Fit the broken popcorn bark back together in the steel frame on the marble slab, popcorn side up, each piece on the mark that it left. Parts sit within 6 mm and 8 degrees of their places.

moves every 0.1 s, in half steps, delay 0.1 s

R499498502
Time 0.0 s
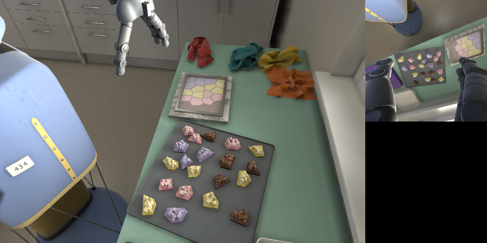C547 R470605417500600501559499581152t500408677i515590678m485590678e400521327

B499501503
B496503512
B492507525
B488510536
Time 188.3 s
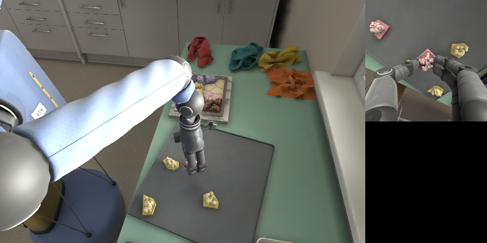C547 R504686381500600500525500403035t500471676i515529678m485528678e443569296

R533498616502580500500e564514585
R535498617501584498500e561516590
R536498621501586498500e561520596
R535498625501588498500e558524601
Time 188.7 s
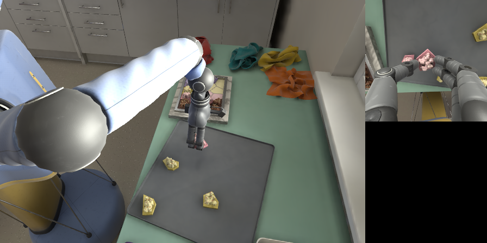C547 R512686405499600500464499407035t500471676i515528678m485527678e457570317

R535496625501588498500
R536496621501584498500
R535498617500582498500e536514611
R534500619500584500500e523504620
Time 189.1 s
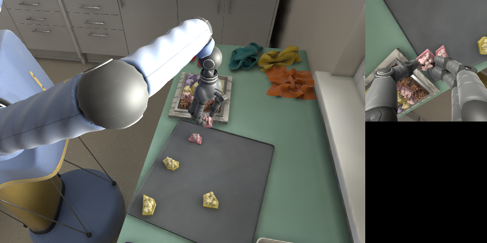C547 R521686433499600500414499449034t500471676i515528678m485527678e469575340

R535496623501586498500e516500624
R535496619501584498500e512506623
R532498614501580498500e503504623
R528500598501570498500e504514606
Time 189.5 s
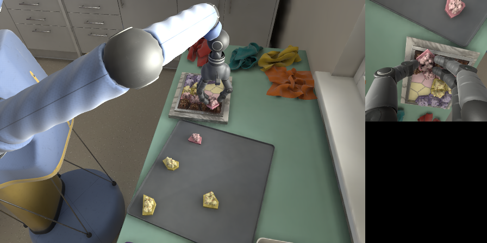C547 R530686459499600500401499512034t500471676i515528678m485527678e473575368

R524498581500558498500t500507498m500494499e503520588
R518508557500542498500t500504499i500496499m500495499e500514566
R508514533501524498500t500503500e499508539
R501508512501510498500t500500502i500498501m500499501
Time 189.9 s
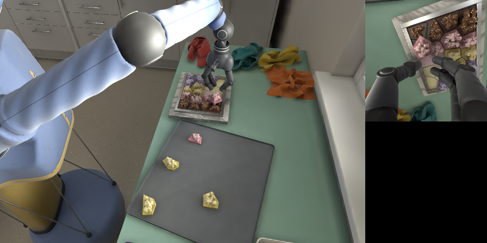C547 R536687477499600500416499554020t500479674i515523677m485521677e473577389

Ri500499502
Rt500497501i500502501m500502501
R497496503500500500500
R497494503t500493501i500507500m500507501
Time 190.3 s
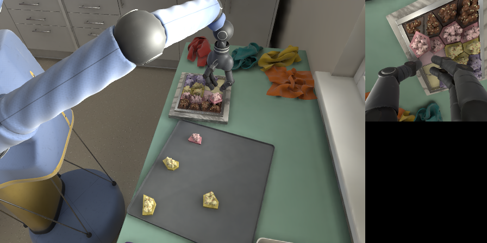C547 R536688479499600501418499558019t500479676i515521678m485520678e473578390

R499488502500502500500t500486501i500513501m500514501
R498476499500508500500t500484500i500514500m500516500
R497472497500518500500
R495476495500530500500
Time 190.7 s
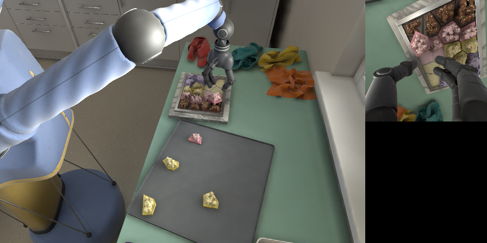C547 R536686479499600501420499560044t500466677i515533678m485532678e473577390

R494484493498544500500t500498500e494490501
R493492487498560500500i500501500e495492497
R490496486498570499500e508512484
R492500483500576498500e519526475
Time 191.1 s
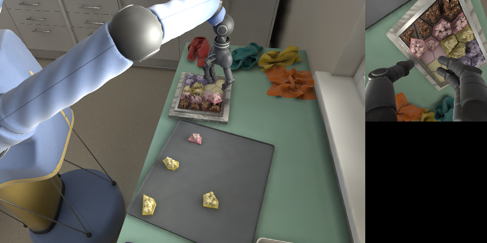C547 R535682477499600501445499584055t500460676i515538678m485538678e472574388

R492498483500580500500e511516479
R490498484500582500500e499496488
R490496486500578500500e494486491
R490498486500570500500e494488493
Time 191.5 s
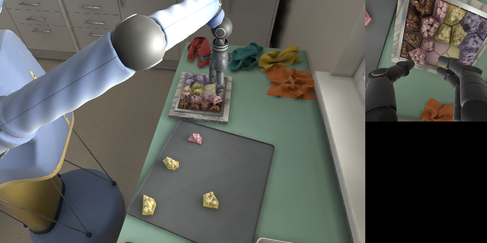C547 R534683473500600501503499600055t500460676i515538678m485538678e473576382

R491502490500554500500e495492497
R496506493500540500500e501502498
R497506497500526500500
R496506499500514500500
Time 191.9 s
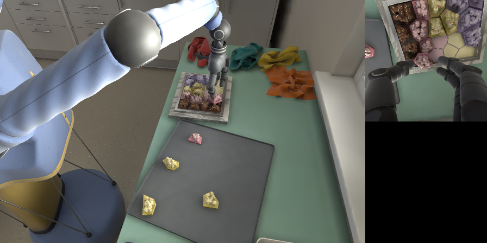C547 R533683470500600500545500589055t500460676i515538678m485538678e472573380

R498504499
R498502500
hold
hold
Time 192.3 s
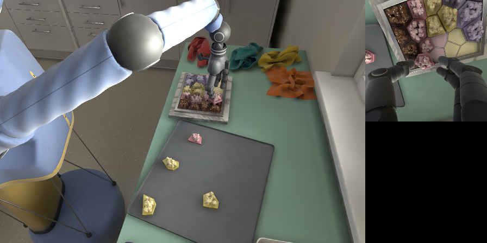C547 R533685469500600500551500586055t500460676i515538678m485538678e472574379

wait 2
R498496500
R498492500t500504500i500497500m500497500
R496484501500492500500t500503500i500498500
R496480501500484500500m500498500
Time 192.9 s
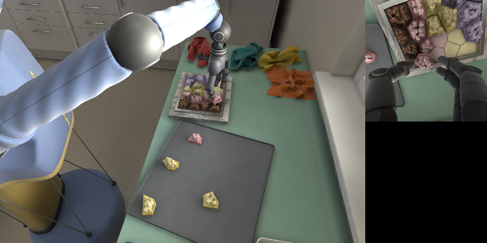C547 R533684469500600501550500587052t500462676i515537678m485537678e472574379

R498484500500468500500t500499500m500501500
R500490500500452500500t500500501m500500501
R500494498500436500500m500499500e485478516
R499496496500424500500t500501500m500499500
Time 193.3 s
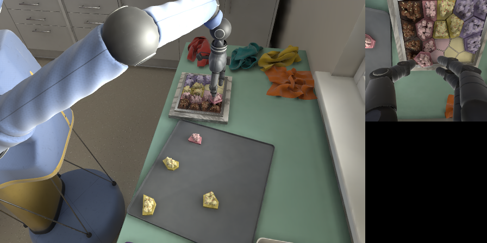C547 R533682469500600501522499598051t500463677i515536678m485536678e470571380

R500496498500418498500
R501498498500414498500e482474519
R501496496500412500500
R499496496500414500500
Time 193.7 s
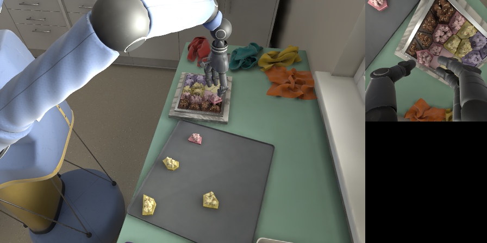C547 R533681468500600500459500591050t500464677i515536678m485535678e466564383

R499500496500420500500
R499500496500430500500e499500506
R500502498500446498500
R500506500500462498500e510514500
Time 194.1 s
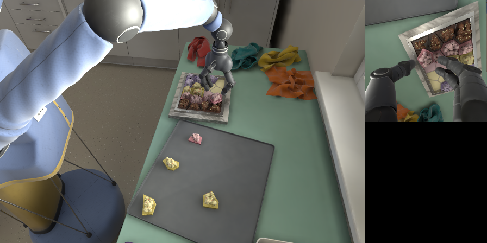C547 R533682467500600500416500554050t500464677i515536678m485535678e463560385

R499506502500478500500
R498506500500492500500e516520496
R496504501500498500500e514518497
hold
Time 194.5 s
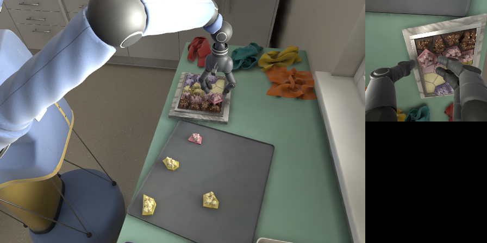C547 R533684467500600500409500541050t500464677i515536678m485535678e464562384

hold
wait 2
R500504502
R500512502
R499520502
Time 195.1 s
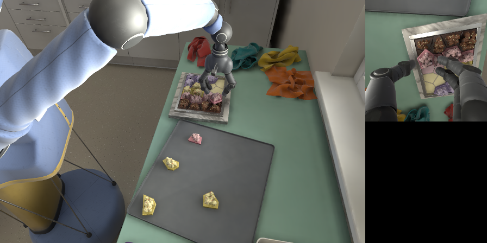C547 R534684467500600500409500541050t500464677i515536678m485535678e465563383

R499522502
R498518500
R496510501t500504500i500496500m500496500
Rt500512500i500488500m500488500
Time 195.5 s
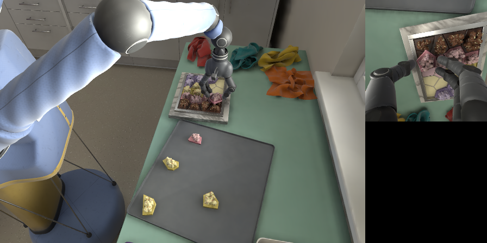C547 R534689467500600500409500541050t500464677i515536678m485535678e467566383

R499498502t500512500m500488500
Rt500508500i500488500m500492500
Rt500503499i500501500m500497499
R498500500t500506498i500499499m500495498
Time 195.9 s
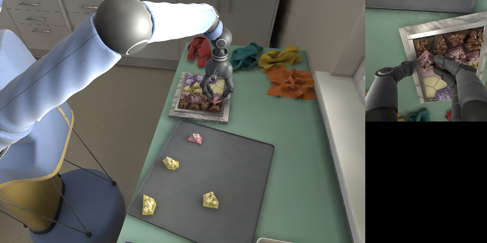C547 R534690467500600500409500541037t500470678i515527679m485530679e467566383

Rt500509496i500497498m500493497
Ri500495498m500492497
hold
R499496502t500508498
R499492502i500496499
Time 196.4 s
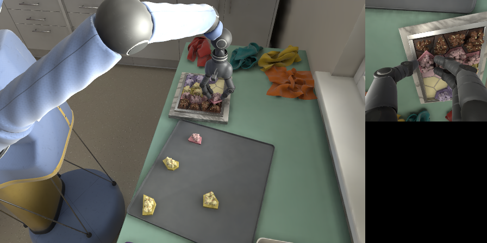C547 R534690467500600500409500541036t500470676i515528678m485530678e467566383

R496484501
R496476501
R499474504
R500476508500502500500
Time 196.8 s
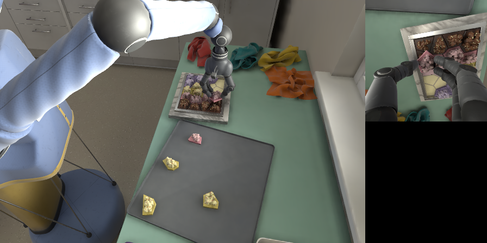C547 R534686467500600500409500541036t500470677i515528678m485530678e466565383

R502482518498508500500
R503490530497514503500
R507496544495520503500
R510502547495522503500
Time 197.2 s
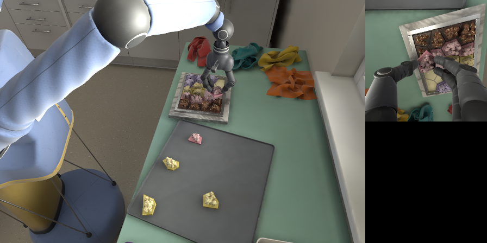C547 R535684472498600499412499548036t500470677i515528678m485530678e466565388

R506512542495518503500
R505522528497512503500
R501528514498506500500
R499528504e509520510
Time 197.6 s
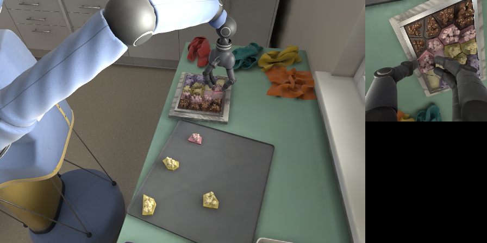C547 R537688479495600496419498558036t500470677i515528678m485530678e467571400

R498518500e507514502
R496510501e507512502
Re505510503
hold
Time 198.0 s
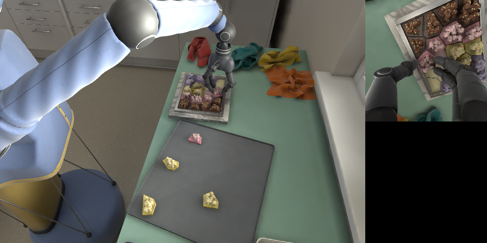C547 R537692479496600496419499558036t500470677i515528678m485530678e469573400

hold
hold
R502504501499498506500
R505510503499496511500e510532533
R501516504498496507500e514536523
